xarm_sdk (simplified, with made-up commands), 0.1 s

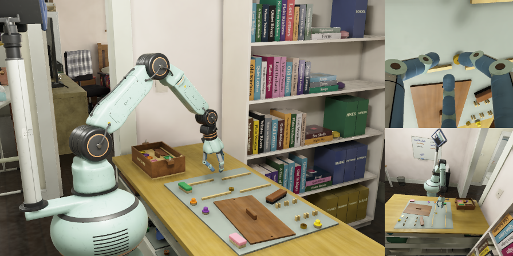R 107 -581 910, -3 -22 -97, -51 -83 21, 31, tips 0 -23 147, 20 12 147, -20 12 146. Base. Camera -1361 248 1586, 87 -41 -28, -43 -90 -1
arm.set_servo_cartesian([106.8, -581.2, 910.4, 168.1, -5.1, -30.6])
arm.set_gripper_position(183)
arm.move_thumb(0.0, -23.2, 146.7)
arm.move_index(20.2, 11.7, 146.5)
arm.move_middle(-20.3, 11.7, 146.5)
base.move(0.0, 0.0, 0.0)

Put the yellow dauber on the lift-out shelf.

arm.set_servo_cartesian([56.4, -599.3, 907.3, 166.6, -6.8, -34.4])
arm.move_index(19.9, 11.5, 146.5)
arm.move_middle(-20.1, 12.1, 146.3)
